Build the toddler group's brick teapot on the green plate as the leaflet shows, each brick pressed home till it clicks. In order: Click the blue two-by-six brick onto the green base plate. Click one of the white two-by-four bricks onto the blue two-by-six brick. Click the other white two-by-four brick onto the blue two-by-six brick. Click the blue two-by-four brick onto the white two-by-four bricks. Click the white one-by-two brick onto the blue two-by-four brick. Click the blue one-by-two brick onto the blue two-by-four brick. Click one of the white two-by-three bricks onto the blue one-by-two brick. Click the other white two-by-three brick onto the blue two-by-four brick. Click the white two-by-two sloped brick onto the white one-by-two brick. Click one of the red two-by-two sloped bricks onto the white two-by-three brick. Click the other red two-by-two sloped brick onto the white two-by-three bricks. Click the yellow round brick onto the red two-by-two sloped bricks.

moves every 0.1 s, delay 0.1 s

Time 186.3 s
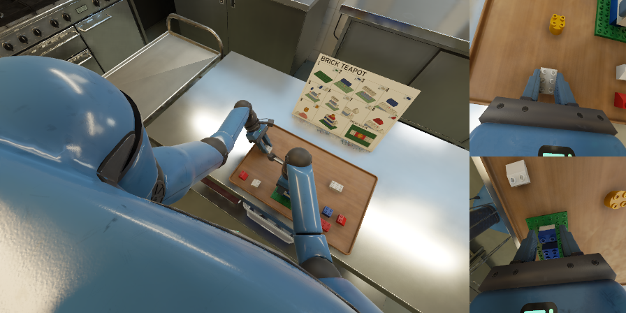C561 R548701324500600500556500583046e549647244 L537709374551579466445500417031e481635324

R516476493501500502500 L504482485
R524471492503500504500 L507479473
R533475494504500506500 L510479463
R539483497505499509500 L513481456
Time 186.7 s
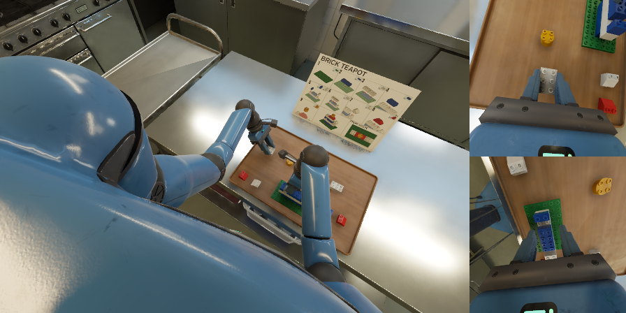C561 R558690321494600504556500583046e553648241 L540701364551579467445500416031e479643311

R541495502507499511500 L513483454
R540504505508500512500 L513484454499501500500
R538510507508500512500 L513485455
R537512508508499512500 L513485454
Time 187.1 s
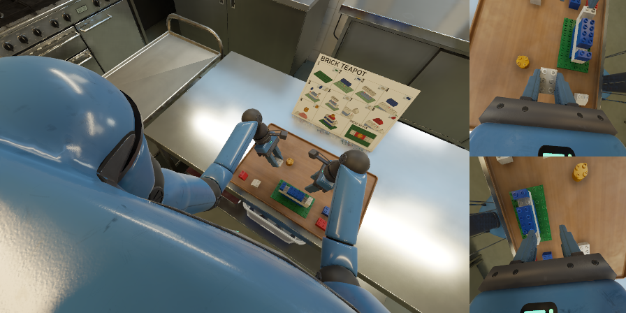C561 R575690323476596515556501583046e561648241 L545694344551579466445500417031e475650295

R537512508508499512500 L513486455499501499500
R537511508508500512500 L512489457
R537511508508500512500 L510494463
R536511507508500511500 L508499472
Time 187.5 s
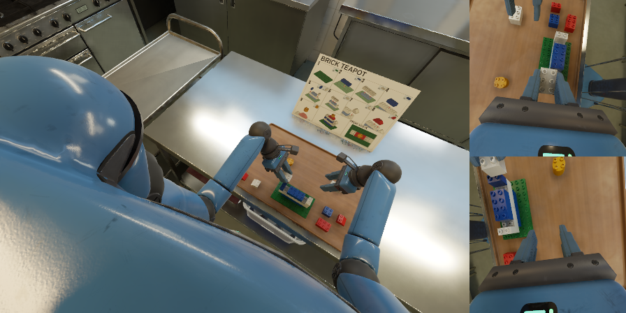C561 R592696327458587526554501584046e572644245 L550689326551579466444500417031e471653284

R531510506507500509500 L505504483
R525508505506500508500 L502508493
R517505504504500505500 L500506498
R511503502503500503500
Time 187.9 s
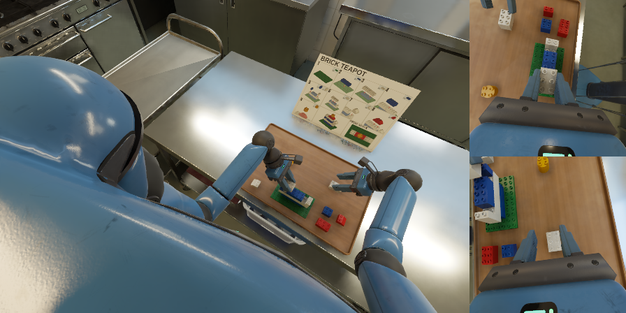C561 R603699329448579533554500584046e583638249 L552692321551579465444500417031e470653281

R505501500
hold
hold
hold
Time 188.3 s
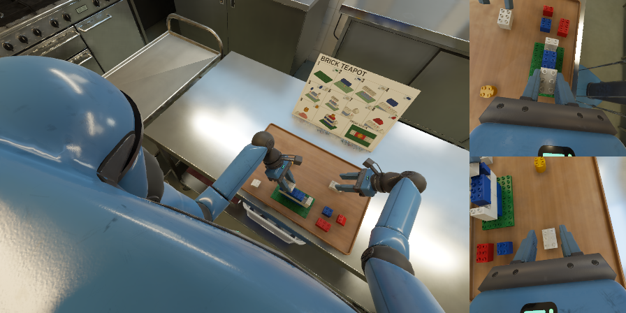C561 R604700329447578534554500584046e584637250 L552692321551579465444500417031e470653281

hold
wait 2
L500502500
L500504501
L500504501
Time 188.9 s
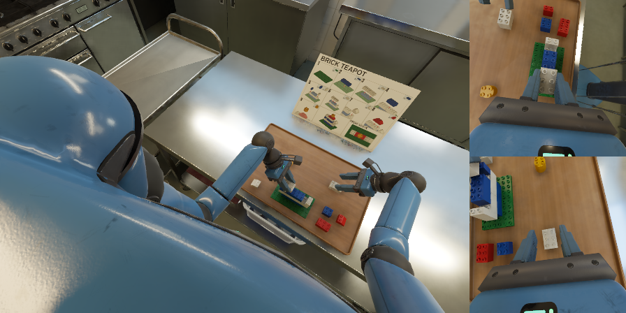C561 R604700329447578534554500584046e584637250 L552692321551579465444500417031e470653281

L500503500
L500502500
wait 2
L501501499
L502501498
